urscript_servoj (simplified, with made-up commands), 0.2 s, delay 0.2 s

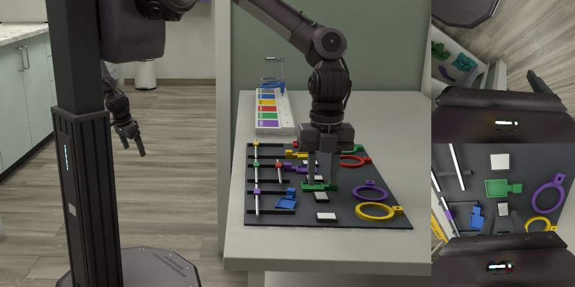R joints 50 115 -99 72 -49 29 -173, 82 -744 874, 0 0 -100, 75 -66 0, 36. L joints 40 65 -124 111 11 -43 96, 220 269 638, 30 0 -96, 0 100 0, 110. Torso joints 735. Base. Camera -733 -1353 1305, 61 72 -33, 76 -65 -1
right: servoj([0.8779, 2.0146, -1.7313, 1.2529, -0.8626, 0.4988, -3.0147])
right: rq_move(172)
left: servoj([0.7021, 1.1381, -2.1624, 1.9332, 0.1959, -0.7536, 1.6781])
left: rq_move(0)
set_torso([0.735])
set_base([0.000, 0.000, 0.0000])

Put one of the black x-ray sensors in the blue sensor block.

right: servoj([0.8810, 2.0173, -1.7323, 1.2636, -0.8615, 0.4913, -3.0084])
set_base([0.000, 0.000, 0.0004])
